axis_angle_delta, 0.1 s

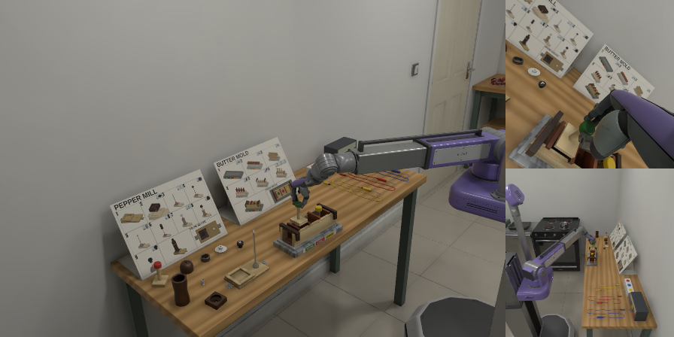R 552 642 1049, 6 1 -100, 99 -13 5, 20, tips 15 32 122, 21 67 123, 4 66 123, -8 31 78, -18 32 71. Base. Camera -353 1833 1865, 63 -66 -40, -74 -67 -5

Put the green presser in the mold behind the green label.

position: 0.0 0.0 -0.8; rotation: -0.78 -0.60 0.16 0.1; gripper: 0.5; thumb: 0.2 1.4 -0.5; index: 0.0 -0.6 0.0; middle: 0.0 -0.5 -0.2; ring: 0.0 0.0 0.0; little: 0.0 0.0 0.0
base: 0.0 0.0 0.0
